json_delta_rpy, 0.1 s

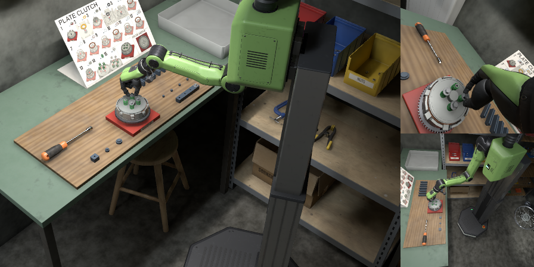R 526 -213 971, 0 -10 -99, 100 -1 0, 3, tips 9 34 125, 19 60 126, 6 45 77, -10 41 68. Base. Camera -66 1321 2317, 15 -71 -69, -97 -24 4

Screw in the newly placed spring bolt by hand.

{"arm": {"grip": 0.00, "thumb": {"thumb_x": -0.3, "thumb_y": -3.0, "thumb_z": 0.6}, "index": {"index_x": -1.6, "index_y": 2.6, "index_z": 0.5}}}
